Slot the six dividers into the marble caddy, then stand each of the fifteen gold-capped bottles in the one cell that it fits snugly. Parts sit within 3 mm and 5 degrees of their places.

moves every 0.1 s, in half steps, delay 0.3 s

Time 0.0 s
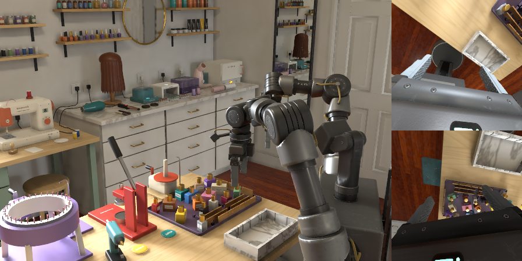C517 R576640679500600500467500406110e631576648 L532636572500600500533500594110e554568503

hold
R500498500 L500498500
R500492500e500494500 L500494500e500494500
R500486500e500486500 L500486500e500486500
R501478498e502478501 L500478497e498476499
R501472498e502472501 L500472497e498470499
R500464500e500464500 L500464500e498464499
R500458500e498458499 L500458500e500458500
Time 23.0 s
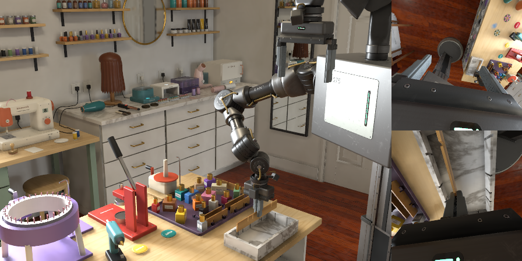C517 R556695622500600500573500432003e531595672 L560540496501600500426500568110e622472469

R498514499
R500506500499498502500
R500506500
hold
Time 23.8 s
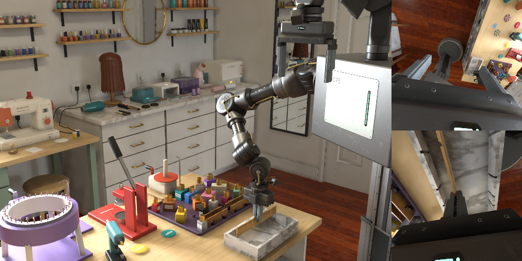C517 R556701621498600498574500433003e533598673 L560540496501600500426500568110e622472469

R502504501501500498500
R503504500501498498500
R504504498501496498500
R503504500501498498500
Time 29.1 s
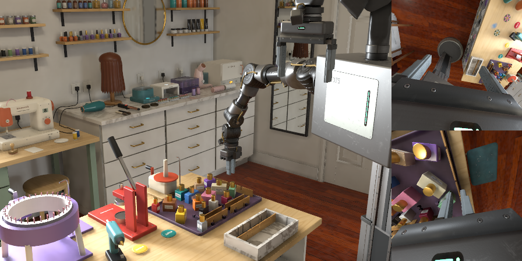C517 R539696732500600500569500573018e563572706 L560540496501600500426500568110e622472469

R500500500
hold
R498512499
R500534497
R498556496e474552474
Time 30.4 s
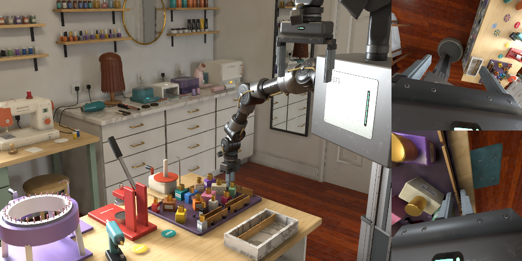C517 R538713731500600500567500574018e558590699 L560540496501600500426501568110e622472469

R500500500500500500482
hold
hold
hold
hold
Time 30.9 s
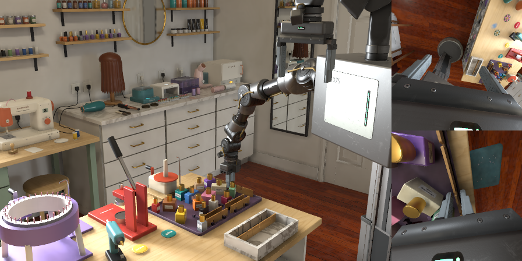C517 R538713732500600500567500574018e558591698 L560540496501600500426500568110e622472469

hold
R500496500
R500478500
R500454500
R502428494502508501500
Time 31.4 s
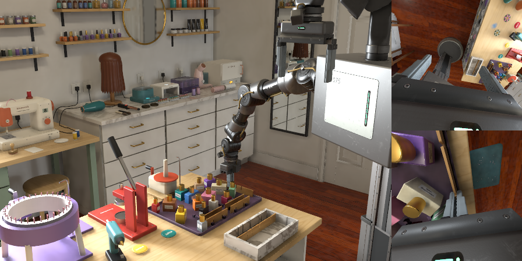C517 R538713732500600500567500574003e558591698 L560540496501600500426500568110e622472469

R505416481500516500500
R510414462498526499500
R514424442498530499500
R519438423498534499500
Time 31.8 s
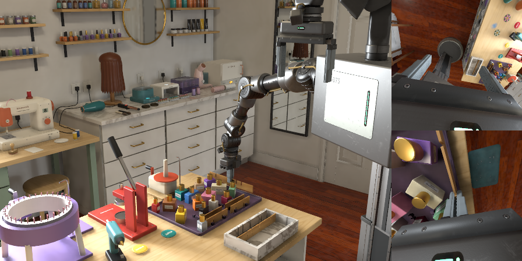C517 R538705731500600501568500573003e559581702 L560540496501600500426501568110e622472469

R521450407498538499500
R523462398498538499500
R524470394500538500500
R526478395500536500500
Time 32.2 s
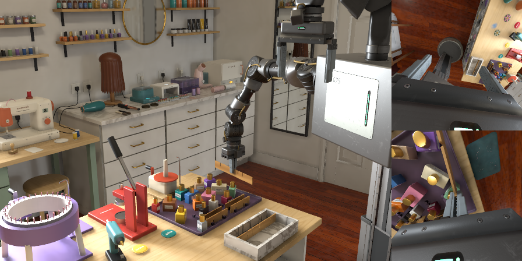C517 R541690721500600501582500558003e568564709 L561540496501600500426501568110e622472469

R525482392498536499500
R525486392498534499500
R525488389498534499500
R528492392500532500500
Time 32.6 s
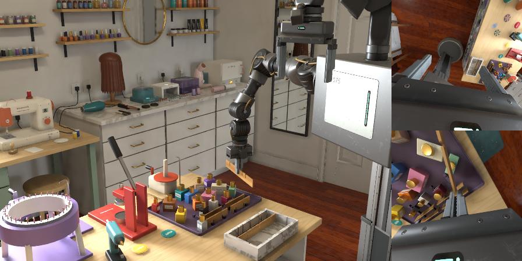C517 R546683700500600501594500534003e574558711 L560540496501600500426501568110e622472469

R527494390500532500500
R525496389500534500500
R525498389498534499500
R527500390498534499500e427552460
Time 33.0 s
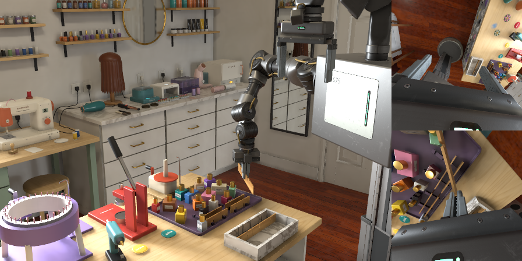C517 R551680677500600501599500510003e570561710 L560540496501600500426501568110e622472469

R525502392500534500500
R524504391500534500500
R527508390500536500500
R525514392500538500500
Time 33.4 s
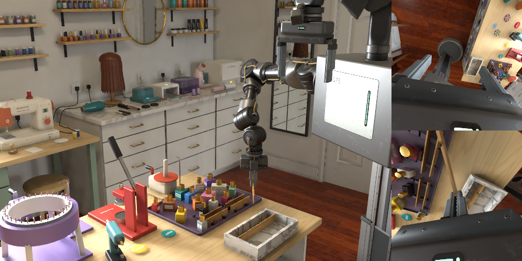C517 R557680655500600500599500486003e558570704 L561540496501600500426500568110e622472469

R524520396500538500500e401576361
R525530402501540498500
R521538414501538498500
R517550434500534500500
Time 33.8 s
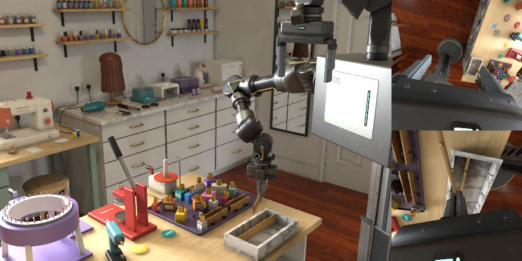C517 R562682633500600500593500463003e539586686 L560540496501600500426501568110e622472469

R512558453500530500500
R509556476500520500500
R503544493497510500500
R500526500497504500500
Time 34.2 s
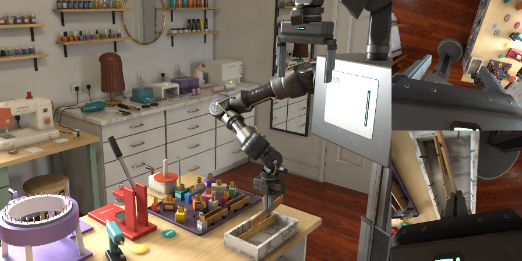C517 R566689615500600501580500440003e526600660 L560540496501600500426500568110e622472469

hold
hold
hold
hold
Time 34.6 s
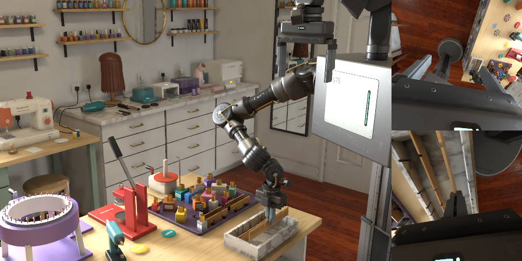C517 R567699612500600500574500432003e529606659 L560540496501600500426500568110e622472469

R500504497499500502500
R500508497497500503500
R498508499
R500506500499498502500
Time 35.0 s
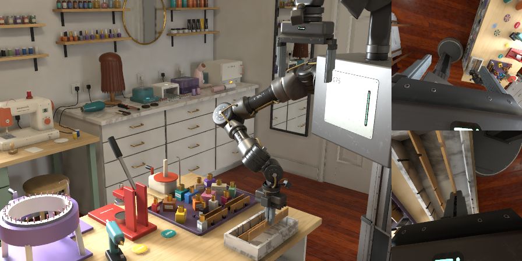C517 R567699612500600500574500432003e529606659 L560540496501600500426500568110e622472469

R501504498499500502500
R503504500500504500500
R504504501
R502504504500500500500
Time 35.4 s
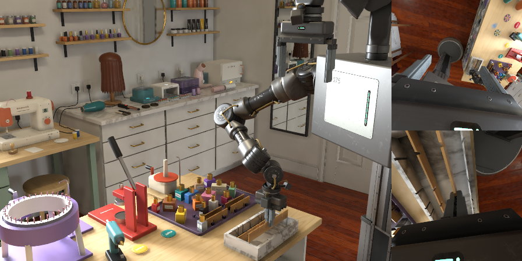C517 R566700612499600499574500433003e531607660 L560540496501600500426500568110e622472469

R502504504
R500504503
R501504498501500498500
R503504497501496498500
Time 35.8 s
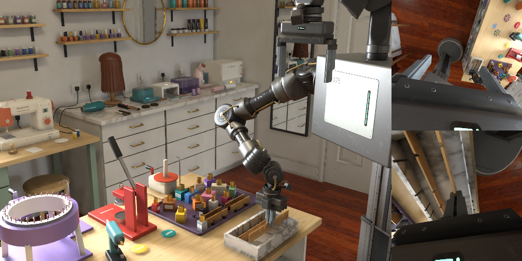C517 R567701612499600499573500432003e531607661 L560540496501600500426500568110e622472469

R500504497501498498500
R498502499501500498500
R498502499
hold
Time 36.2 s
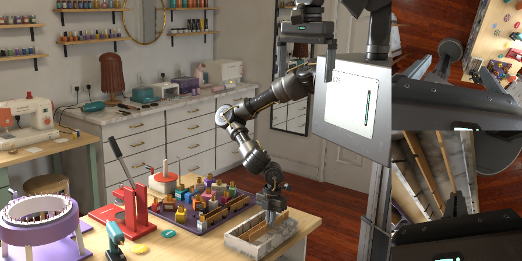C517 R567702612499600499574500432003e532608661 L561540496501600500426500568110e622472469

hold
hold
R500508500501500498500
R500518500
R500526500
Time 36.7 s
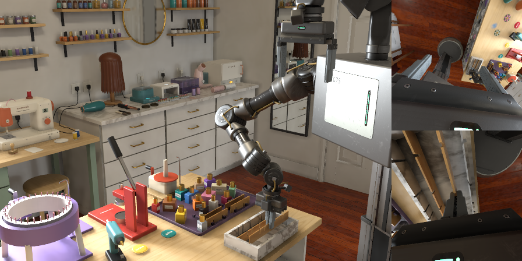C517 R567703612499600500574500432003e531608660 L561540496500600500426500568110e622472469

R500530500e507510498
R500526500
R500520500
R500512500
